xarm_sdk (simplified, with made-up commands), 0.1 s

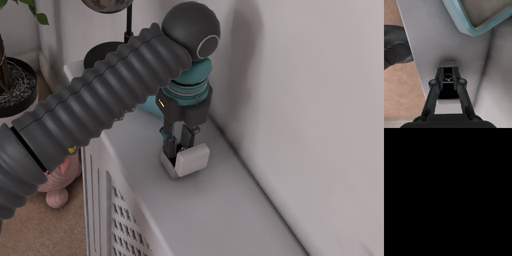R 498 76 43, 0 -1 -100, 100 1 0, 19. Camera 143 -473 835, 37 54 -75, 88 -47 9
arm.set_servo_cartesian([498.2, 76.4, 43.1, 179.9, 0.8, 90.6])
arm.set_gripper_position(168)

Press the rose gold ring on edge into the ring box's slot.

arm.set_servo_cartesian([499.0, 75.8, 43.0, 180.0, 0.7, 90.6])
arm.set_gripper_position(301)
